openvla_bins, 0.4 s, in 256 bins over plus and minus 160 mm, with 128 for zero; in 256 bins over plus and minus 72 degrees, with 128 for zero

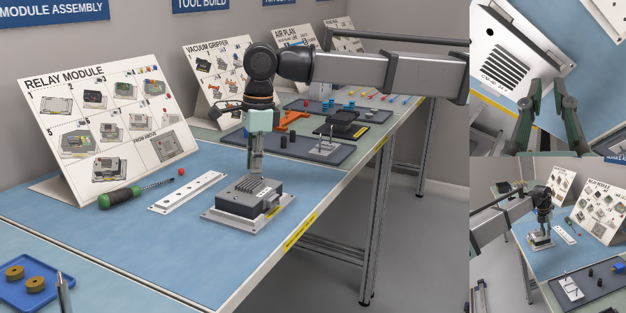R 43 18 959, -4 93 36, -19 -36 91, 17. Camera 446, -1 -93 -37

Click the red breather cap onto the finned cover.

64 109 170 123 118 150 90
